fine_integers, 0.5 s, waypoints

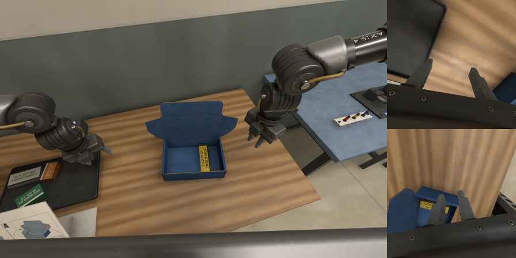R 430 -225 202, 0 0 -100, -85 -53 0, 24. L 426 354 118, 16 -2 -99, 44 -89 9, 72. Base. Head -2 53. Camera 124 -2 693, 60 -2 -80, -3 -100 0
42967,-22483,20167,-27405,15288,10,2438,42602,35413,11811,29889,7063,2343,7155,0,0,0,-277,9330

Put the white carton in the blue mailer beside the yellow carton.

43028,-22501,20219,-27473,15302,-50,2438,41381,51073,10986,27379,16490,2665,7155,-9,0,-5,-347,9325
